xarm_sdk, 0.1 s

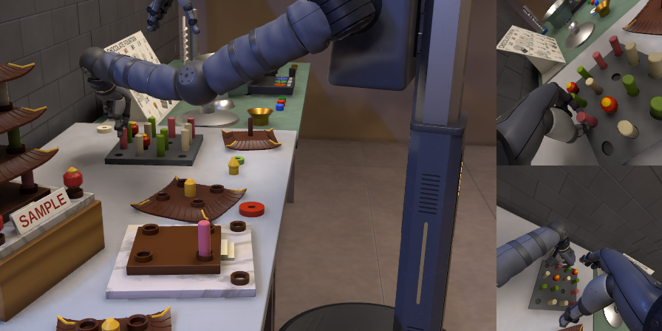R 500 96 337, 0 0 -100, 100 0 0, 96, tips 15 -12 123, 21 106 124, 4 106 125, -13 107 122, -28 104 102. L 666 85 65, 0 0 -100, -21 98 0, 6, tips 15 -32 125, 15 -62 125, 7 -44 73, -10 -41 65, -21 -39 59. Base. Camera -232 1452 540, 35 -87 -34, -93 -37 0
right.set_servo_cartesian([499.6, 95.8, 336.8, -180.0, 0.0, 90.0])
right.set_gripper_position(850)
right.move_thumb(14.9, -12.0, 123.1)
right.move_index(21.1, 105.6, 124.2)
right.move_middle(4.0, 106.3, 125.3)
right.move_ring(-12.5, 106.7, 121.6)
right.move_little(-28.1, 104.4, 102.2)
left.set_servo_cartesian([666.4, 85.2, 64.8, -179.9, 0.1, -167.7])
left.set_gripper_position(57)
left.move_thumb(15.4, -31.7, 124.6)
left.move_index(15.5, -62.4, 125.4)
left.move_middle(6.7, -44.0, 73.2)
left.move_ring(-9.8, -40.6, 65.3)
left.move_little(-21.0, -39.4, 58.8)
base.move(0.0, 0.0, 0.0)

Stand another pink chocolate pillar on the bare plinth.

right.set_servo_cartesian([499.6, 96.0, 336.8, -180.0, 0.0, 90.0])
left.set_servo_cartesian([666.6, 85.3, 65.6, -179.9, 0.1, -167.7])
left.set_gripper_position(0)
left.move_thumb(15.4, -39.7, 122.6)
left.move_index(16.5, -54.4, 123.4)
left.move_middle(6.7, -43.9, 70.7)
left.move_ring(-9.8, -40.6, 62.8)
left.move_little(-21.0, -39.4, 55.8)
base.move(-0.2, 0.0, 0.0)
